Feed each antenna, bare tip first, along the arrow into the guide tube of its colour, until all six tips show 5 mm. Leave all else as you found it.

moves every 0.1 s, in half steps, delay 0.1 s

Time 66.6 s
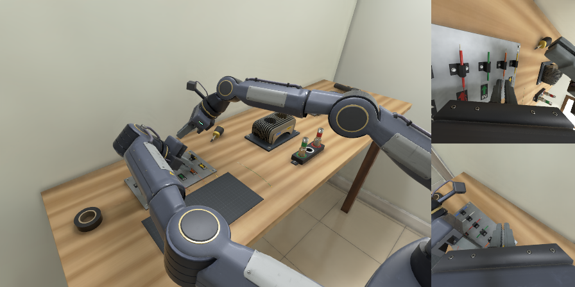C534 R471600412430571506509500600005e580555367 L481617393551572547555431547006e495578301

R562496540e537464522 L550464482480504524500
R562498540 L570474488477504528500
R560498541 L588484495477504528500
R559498539 L599492498477504528500
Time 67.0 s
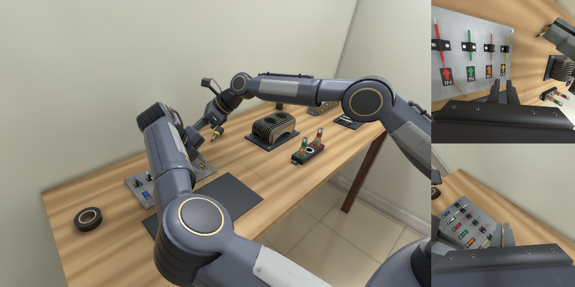C534 R483599420430571506509500600005e587548371 L492612390538586534567449553013e495567296

R558498537 L605498504476506526500
R555498537 L607502507478506525495
R555500537 L606508508478504525500
R554500535 L600512507479504527500
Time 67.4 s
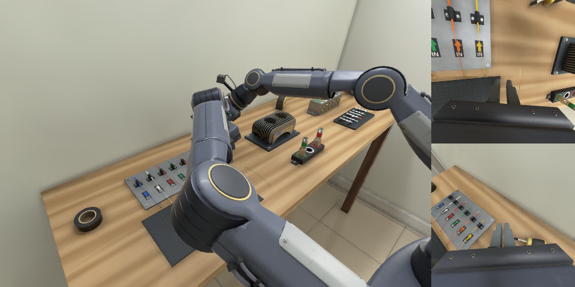C534 R494599429430571506509500600005e595543376 L514612391522596518577472557013e501556301

R554498535 L593516507479504527500
R550498533 L578518504480504524500
R535498523 L556516503485504518500
R522498513 L539512502489502513500
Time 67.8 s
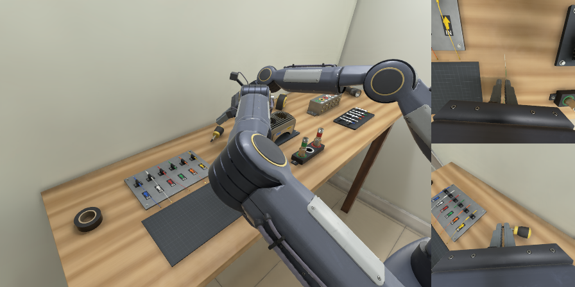C534 R504599436430571506509500600005e602541380 L531616393504600503581495558007e514551312

R509498504 L516506500
hold
hold
hold
